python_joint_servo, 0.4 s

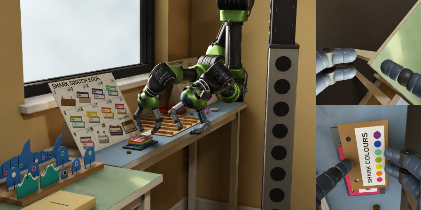R joints -63 30 65 -39 -87 -102, 406 265 823, 0 -1 -100, -96 28 0, 39, tips 0 -29 145, 12 28 146, -12 28 146. L joints 85 -13 125 43 -63 109, 198 641 907, 14 50 -85, 87 35 34, 27, tips 0 23 129, 12 -22 131, -12 -22 131. Torso joints 614. Base. Camera -15 2164 1270, 19 -97 -18, -98 -20 0
right.servo_j([-1.101, 0.529, 1.139, -0.689, -1.526, -1.781])
right.gripper.move(0.039)
right.move_thumb(0.000, -0.029, 0.145)
right.move_index(0.012, 0.028, 0.146)
right.move_middle(-0.012, 0.028, 0.146)
left.servo_j([1.486, -0.231, 2.184, 0.759, -1.098, 1.905])
left.gripper.move(0.027)
left.move_thumb(0.000, 0.023, 0.129)
left.move_index(0.012, -0.022, 0.131)
left.move_middle(-0.012, -0.022, 0.131)
torso.move(0.614)
base.move(0.000, 0.000, 0.000)

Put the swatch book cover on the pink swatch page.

right.servo_j([-1.115, 0.580, 1.054, -0.689, -1.505, -1.746])
right.gripper.move(0.024)
right.move_thumb(0.000, -0.018, 0.142)
right.move_index(0.012, 0.019, 0.145)
right.move_middle(-0.012, 0.020, 0.145)
left.gripper.move(0.028)
left.move_thumb(0.000, 0.023, 0.130)
